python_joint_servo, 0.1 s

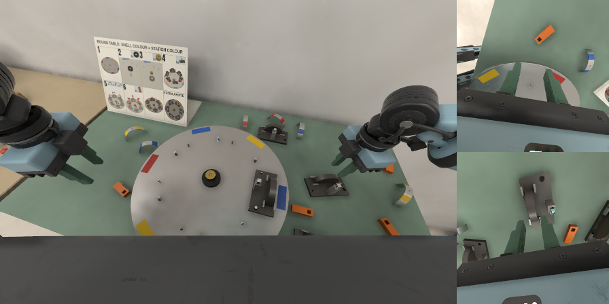R joints 106 71 -82 124 -93 91 -41, 406 -329 922, 0 0 -100, -100 -7 0, 27. L joints 133 74 -94 134 101 -96 -27, 353 313 1008, 1 0 -100, 100 4 1, 40. Torso joints 415. Base. Head 0 54. Camera 182 0 1313, 59 0 -81, 0 -100 0
right.servo_j([1.848, 1.233, -1.432, 2.161, -1.626, 1.582, -0.712])
right.gripper.move(0.027)
left.servo_j([2.317, 1.292, -1.643, 2.343, 1.771, -1.668, -0.473])
left.gripper.move(0.040)
torso.move(0.415)
base.move(0.000, 0.000, 0.000)
head.move(-0.002, 0.944)

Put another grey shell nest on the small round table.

right.servo_j([1.845, 1.236, -1.432, 2.154, -1.630, 1.581, -0.701])
